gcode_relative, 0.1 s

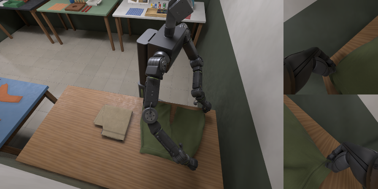R 503 -524 50, 7 2 -100, 97 22 7, 0, tips 12 29 104, 19 40 105, 4 40 106, -11 39 102, -23 40 92. L 492 -93 60, 17 -16 -97, -98 -8 -16, 0, tips 12 -32 104, 18 -42 105, 3 -41 106, -11 -38 103, -23 -40 92. Base. Camera 302 -768 1045, -31 48 -82, 87 49 -4

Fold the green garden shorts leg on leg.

T1 G91 G1 X0.1 Y0.1 Z1.0 A0.0 B-0.4 C0.0 S0.0
T2 G91 G1 X0.1 Y-0.1 Z3.1 A-0.1 B-0.5 C-0.5 S0.0
